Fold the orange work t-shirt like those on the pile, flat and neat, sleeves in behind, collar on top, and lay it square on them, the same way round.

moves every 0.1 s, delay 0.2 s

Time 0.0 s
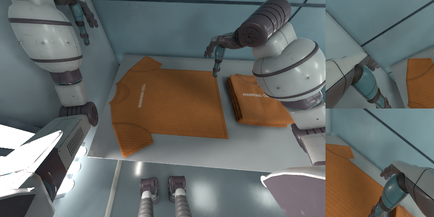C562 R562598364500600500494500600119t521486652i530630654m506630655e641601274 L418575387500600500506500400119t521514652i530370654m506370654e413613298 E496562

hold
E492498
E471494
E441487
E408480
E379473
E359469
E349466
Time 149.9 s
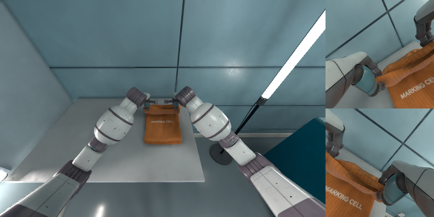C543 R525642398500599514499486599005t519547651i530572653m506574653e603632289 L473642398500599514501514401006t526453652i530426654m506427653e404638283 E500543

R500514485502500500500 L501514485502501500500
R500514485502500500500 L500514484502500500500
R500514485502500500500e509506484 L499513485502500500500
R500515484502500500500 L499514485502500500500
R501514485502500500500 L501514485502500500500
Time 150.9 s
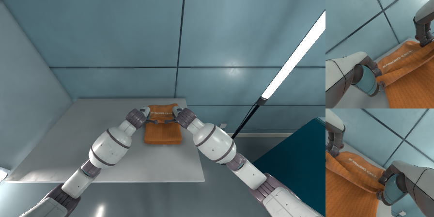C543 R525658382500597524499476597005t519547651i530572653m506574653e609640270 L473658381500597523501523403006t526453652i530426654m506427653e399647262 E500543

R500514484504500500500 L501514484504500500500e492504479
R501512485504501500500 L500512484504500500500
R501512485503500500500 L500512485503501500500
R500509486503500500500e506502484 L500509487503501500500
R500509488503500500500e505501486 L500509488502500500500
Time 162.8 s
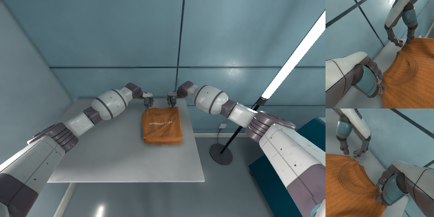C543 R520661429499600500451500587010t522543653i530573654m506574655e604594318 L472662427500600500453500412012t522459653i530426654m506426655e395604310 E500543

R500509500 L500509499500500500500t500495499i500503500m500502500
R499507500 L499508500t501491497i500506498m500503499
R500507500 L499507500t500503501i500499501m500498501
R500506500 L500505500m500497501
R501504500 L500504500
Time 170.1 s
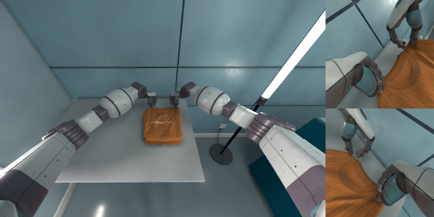C543 R526661431500600500451499587011t521543653i530574655m506573655e607595317 L478660432500600500453500412010t522457653i530427655m506427655e402604314 E500543

R500484499 L500485500
R500488500 L500488500
R500491501 L500491500
hold
R499499500 L500499500
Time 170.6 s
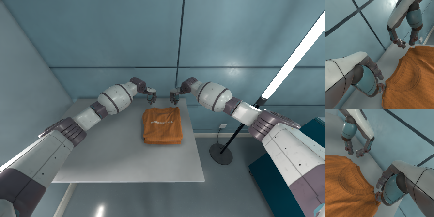C543 R526653431500600500451499587011t521543653i530574655m506573655e608592317 L478653432500600500453500412010t522457653i530427655m506427655e400601315 E500543

hold
hold
R502499498t500499500m500501500 L499499499t500501501i500499500m500499500
R504499496t500498500i500501500m500502500 L496500496t500503501i500498500m500498500
R506500495i500502500e508496497 L494500494500501500500i500498500m500498500
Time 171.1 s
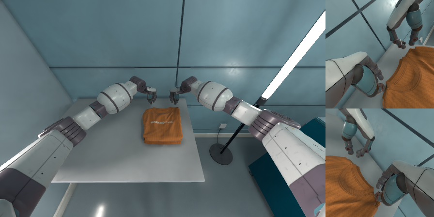C543 R526653430500600500451500587011t521542653i530574655m506573655e609592317 L478652432500600500453500412010t522457653i530426655m506426655e400601315 E500543

R508500493500499500500 L492500492t500501500i500499500
R510499491t501496500i500504500m500504500 L489498491500501500500t500504500i500496500m500496500
R511500488500499500500t501498500i500501500m500502500 L487499489500501500500t500501500i500499500m500499500
R514499487500499500500t500496500i500504500m500504500 L485499486500502500500t500504500i500496500m500497500e480498490
R515498486499498500500t500499500i500501500m500501500 L483499485t500501500i500499500m500499500
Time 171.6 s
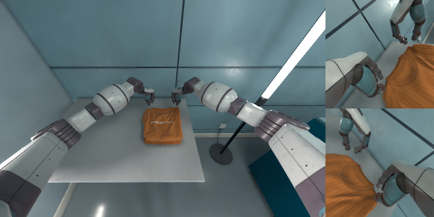C543 R531652426500600501450499587018t521539653i530577655m506578655e615591314 L473652427500600500452500412018t521461654i530423655m506422655e394601311 E500543

R516499484499498500500t500496500i500505500m500504500 L482498484499502500500t500504500i500496500m500496500
R517498484500498500500t500499500i500501500m500501500 L482499482499502499500t500501500i500499500m500499500
R518498483500498500500t500495500i500504500m500504500 L480499482500502499500t500504500i500497500m500497500
R517498483499498500500t500499500i500501500m500501500 L480499483500502500500t500501500i500499500m500499500
R517499483499498500500t500495500i500504500m500504500 L481498483t500504500i500496500m500496500
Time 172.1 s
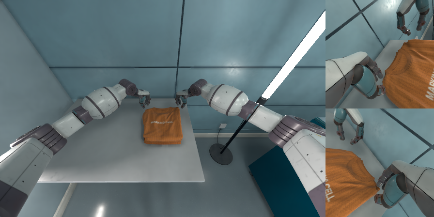C543 R539651418500600501447499585025t521535653i530581655m506581655e625590307 L463651418500600501449501414024t521464654i530420655m506420655e382601303 E500543

R518499484t500499500i500501500m500501500 L481499483499502500500t500501500i500499500m500499500
R518499484499498500500t500496500i500504500m500504500 L481499483499502500500t500504500i500497500m500496500
R517499483t500499500i500501500m500501500 L481499483499502500500t500501500i500499500m500499500
R517499483500498500500t500496500i500504500m500504500 L481498482t500504500i500496500m500496500
R517499483500498500500t500499500i500501500m500501500e518492485 L480498483500502500500t500501500i500499500m500499500
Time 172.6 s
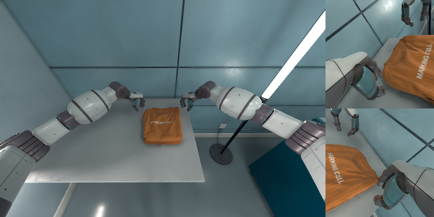C543 R549650409500600500445500583034t521531653i530585655m506585655e635589299 L453650409500600500446500416032t521468654i530416655m506416655e372599295 E500543

R517498484499498500500t500496500i500504500m500504500 L480499483500502500500t500504500i500497500m500497500
R517498484499498500500t500499500i500501500m500501500 L481499482499502500500t500501500i500499500m500499500
R517499483t500495501i500504500m500504500 L481499482499502500500t500504500i500496500m500496500
R518499483500498500500t501499501i500501500m500501500 L481498483499502499500t501500500i500499500m500499500e482490483
R518499483t501496500i500504500m500504500 L481499483499502499500t500504500i500497500m500497500e482489483
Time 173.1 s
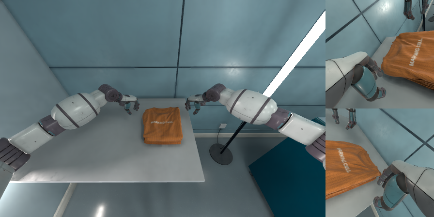C543 R559649399500600501442500581042t521527653i530589655m506589655e644585290 L442649398500600500443500418040t521472654i530412655m506412655e361597285 E500543

R518499484499498500500t501500500i500500499m500501500 L480499483500502500500t500501500i500499500m500500499
R517499483t500496500i500503500m500503500 L481500482500502500500t500504500i500496500m500496500
R517498484500498500500t500499500i500501500m500500499 L481498483500502500500t500501500i500499500m500499500
R517498484500498500500t500496500i500504500m500504500 L481498483499502500500t500504500i500497500m500496501
R517499483499498500500t500500499i500501500m500501500 L481499483499502500500t500501500i500499500m500499500
